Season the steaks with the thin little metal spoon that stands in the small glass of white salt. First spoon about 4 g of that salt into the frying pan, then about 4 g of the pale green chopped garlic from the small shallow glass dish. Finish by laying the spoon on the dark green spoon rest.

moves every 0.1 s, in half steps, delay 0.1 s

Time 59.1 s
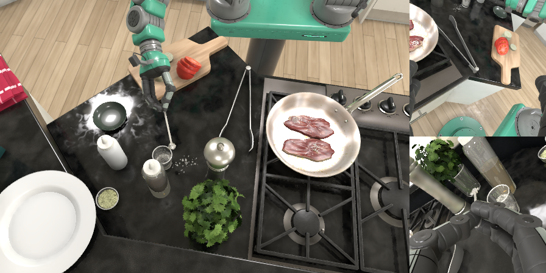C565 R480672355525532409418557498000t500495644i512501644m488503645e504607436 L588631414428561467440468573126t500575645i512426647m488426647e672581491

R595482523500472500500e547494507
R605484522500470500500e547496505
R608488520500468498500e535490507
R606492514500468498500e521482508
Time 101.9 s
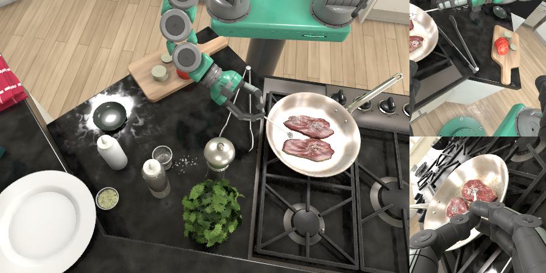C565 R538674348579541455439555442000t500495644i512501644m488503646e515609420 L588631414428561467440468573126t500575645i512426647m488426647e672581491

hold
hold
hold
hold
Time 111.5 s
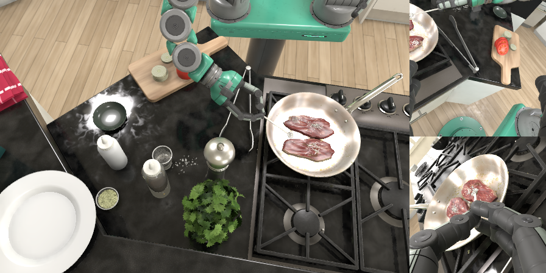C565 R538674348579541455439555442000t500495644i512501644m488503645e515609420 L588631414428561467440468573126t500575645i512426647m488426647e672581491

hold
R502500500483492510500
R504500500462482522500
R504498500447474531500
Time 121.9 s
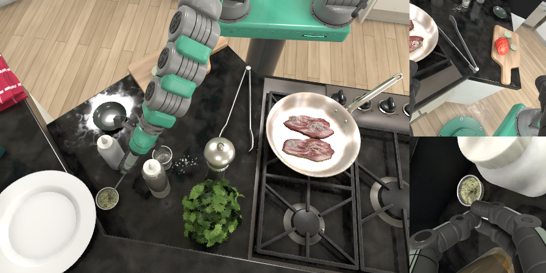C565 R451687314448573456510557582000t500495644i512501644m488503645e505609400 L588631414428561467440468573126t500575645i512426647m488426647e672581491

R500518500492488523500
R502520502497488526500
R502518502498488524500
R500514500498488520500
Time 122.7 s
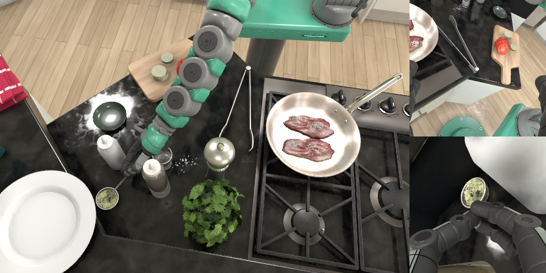C565 R451692315437553443481560578000t500495644i512501644m488503645e522621401 L588631414428561467440468573126t500575645i512426647m488426647e672581491

R509486509493496509500
R514488517493492509500
R519482530495486509500
R522474542499478506500
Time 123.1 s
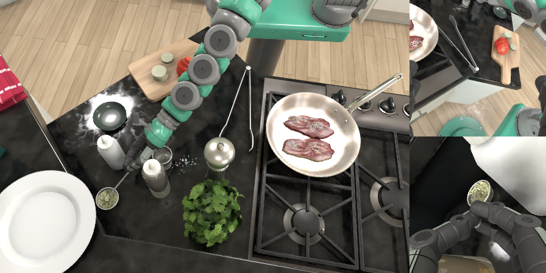C565 R455687320438545435470562572000t500495644i512501644m488503645e532626407 L588631414428561467440468573126t500575645i512426647m488426647e672581491

R521470552505470506500
R517464555507464505500e527498554
R512462559507456505500e501478550
R512456559505450506500e474460547
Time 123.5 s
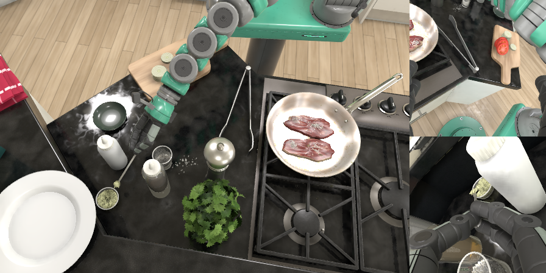C565 R458681330453545424451558565000t500495644i512501644m488503645e538627418 L588631414428561467440467573126t500575645i512426647m488426647e672581491

R514456559505444506500e448444543
R515464555505440506500e422428540
R523466552502438504500e403422540
R535466545500436502500e397426540
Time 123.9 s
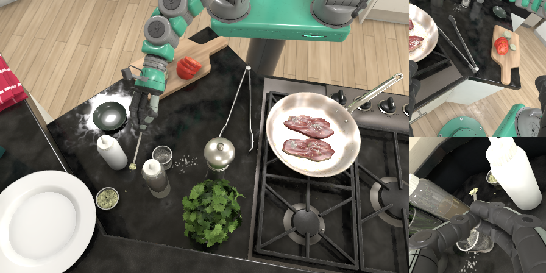C565 R463672343490546412424554537000t500495644i512500644m488503645e525614427 L588631414428560467440467573126t500575645i512426647m488426647e672581491

R546472536498438502500e413454531
R557478529496440500500e435484514
R571484523496444498500e456502504
R582490516496446496500e466500499
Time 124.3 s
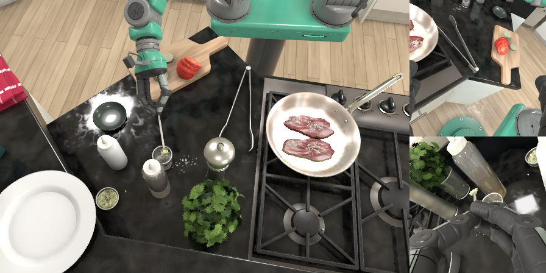C565 R477668350525544414415553503000t500495644i512500644m488503645e513608432 L588631414428561467440468573126t500575645i512426647m488426647e672581491

R595494511496450496500e472492499
R603498506493454495500
R610502499493456495500e495496490
R614504495496460496500e503492488
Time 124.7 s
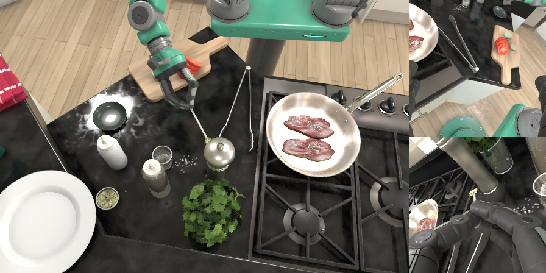C565 R496667351549541423419555478000t500495644i512500644m488503645e511607431 L588631414428561467440468573126t500575645i512426647m488426647e672581491

R620504492498462496500e505486487
R620508490498466498500e516492482
R617510487498468498500e532504477
R615510485500472500500e542514474
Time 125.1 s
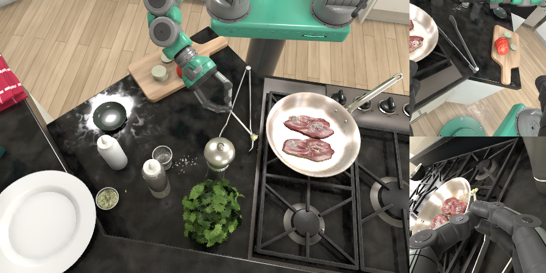C565 R522669349567539437428555458000t500495644i512500644m488503645e515606427 L588631414428561467439468573126t500575645i512426647m488426647e672581491

R607512484500476500500e544516476
R599514484500478500500e542516476
R589516487500480500500e536516478
R579514488500484500500e534512481
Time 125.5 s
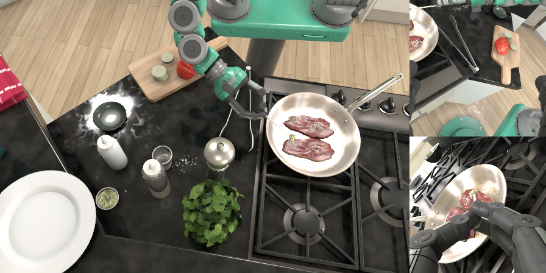C565 R544672347576540449436555447000t500495644i512500644m488503645e525610422 L588631414428561467439468573126t500575645i512426647m488426647e672581491

R561510488500488500500e527510485
R547506491500492502500
R530504495500494502500
hold
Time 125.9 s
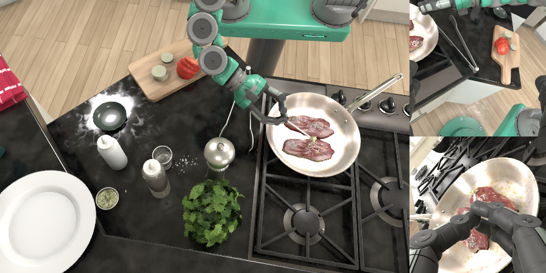C565 R555674345579541455439555443000t500495644i512500644m488503645e530611420 L588631414428561467440468573126t500575645i512426647m488426647e672581491

hold
hold
hold
hold
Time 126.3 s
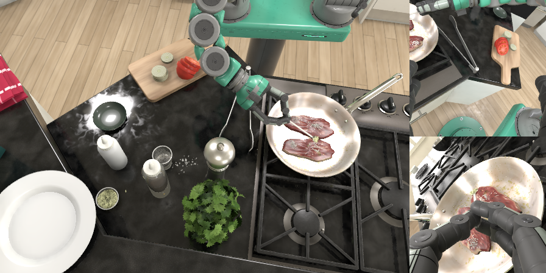C565 R555674345579540455439555443000t500495644i512500644m488503645e530611420 L588631414428561467440468573126t500575645i512426647m488426647e672581491

hold
hold
hold
hold
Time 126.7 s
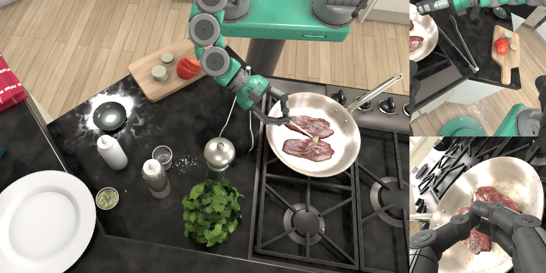C565 R555674345579540455439555443000t500495644i512500644m488503645e530611420 L588631414428561467440468573126t500575645i512426647m488426647e672581491

hold
hold
hold
hold
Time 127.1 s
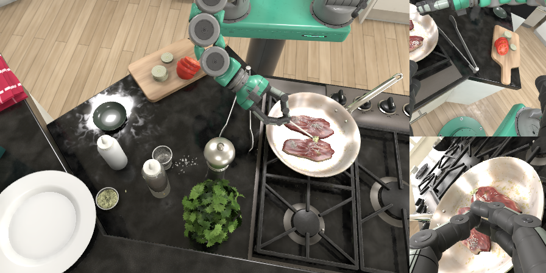C565 R555674345580540455439555443000t500495644i512500644m488503645e530611420 L588631414428561467440468573126t500575645i512426647m488426647e672581491

hold
hold
hold
hold
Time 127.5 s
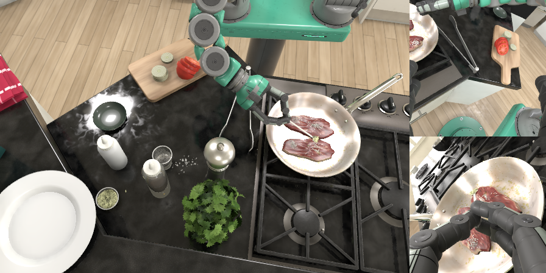C565 R555674345580540455439555443000t500495644i512500644m488503645e530611420 L588631414428561467440468573126t500575645i512426647m488426647e672581491

hold
hold
hold
hold
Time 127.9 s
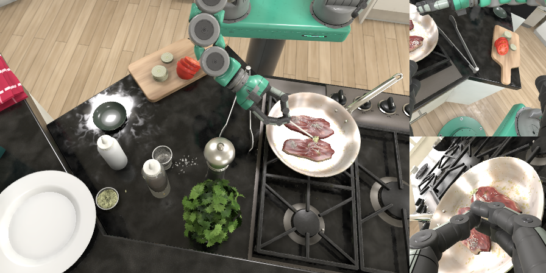C565 R555674345580540455439555443000t500495644i512500644m488503645e530611420 L588631414428561467440468573126t500575645i512426647m488426647e672581491

hold
hold
hold
hold
